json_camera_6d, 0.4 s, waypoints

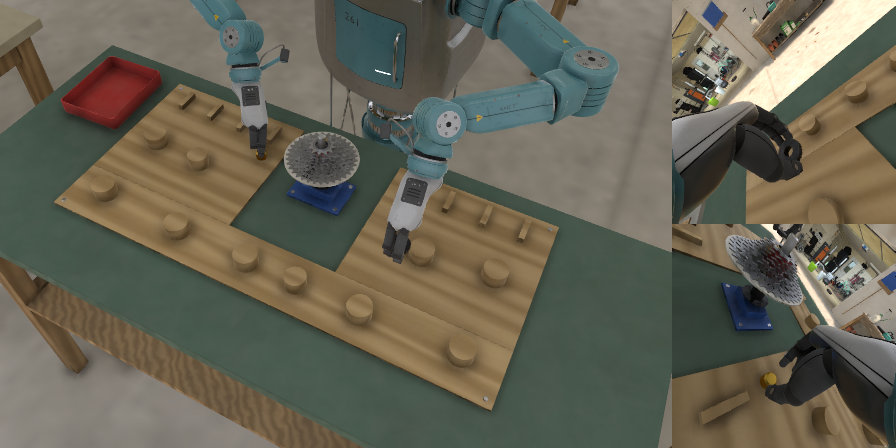R -163 -173 1298, -2 62 79, 13 78 -61, 21, tips 15 22 125, 15 72 125, 6 43 74. L 109 31 1044, -1 62 78, 34 -73 59, 34, tips 15 -22 124, 24 -70 125, 6 -71 125. Base. Camera 960, 2 -62 -79
{"right": {"position": [-0.163, -0.173, 1.298], "rotation": [0.991, -0.093, 0.098, 0.134, 0.781, -0.610], "gripper": 0.021, "thumb": [0.015, 0.022, 0.125], "index": [0.015, 0.072, 0.125], "middle": [0.006, 0.043, 0.074]}, "left": {"position": [0.109, 0.031, 1.044], "rotation": [-0.939, -0.277, 0.203, 0.343, -0.733, 0.587], "gripper": 0.034, "thumb": [0.015, -0.022, 0.124], "index": [0.024, -0.070, 0.125], "middle": [0.006, -0.071, 0.125]}, "base": [0.000, 0.000, 0.000]}

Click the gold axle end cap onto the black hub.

{"right": {"position": [-0.163, -0.173, 1.298], "rotation": [0.991, -0.093, 0.099, 0.134, 0.781, -0.610], "gripper": 0.021, "thumb": [0.015, 0.022, 0.125], "index": [0.015, 0.071, 0.126], "middle": [0.006, 0.044, 0.075]}, "left": {"position": [0.030, -0.110, 1.073], "rotation": [-0.999, -0.035, 0.011, 0.035, -0.789, 0.614], "gripper": 0.019, "thumb": [0.016, -0.031, 0.123], "index": [0.024, -0.066, 0.125], "middle": [0.006, -0.068, 0.124]}, "base": [0.000, 0.000, 0.000]}
